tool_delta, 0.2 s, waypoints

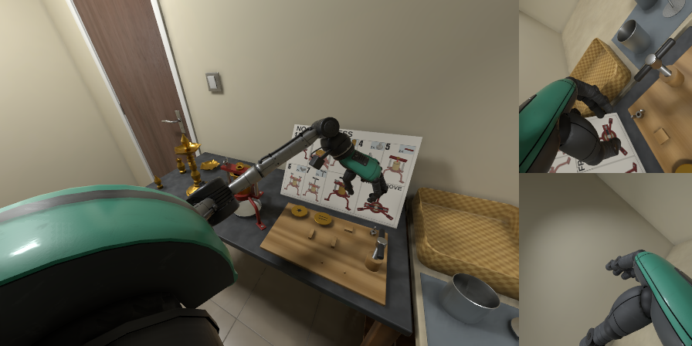R 545 144 -230, 12 -11 99, 97 -21 -14, 96, tips 15 -12 123, 21 106 124, 4 106 125, -13 107 122, -28 104 102. L 262 358 417, 19 97 15, -80 6 60, 36, tips 15 -21 124, 24 -72 125, 6 -73 125, -10 -40 66, -21 -40 59. Base. Head 52 29. Camera 520, -4 53 84, 100 8 0

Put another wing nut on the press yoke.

R500500500500500500500 L496459538497515506499t500500500r500500500l500500500 B500500500
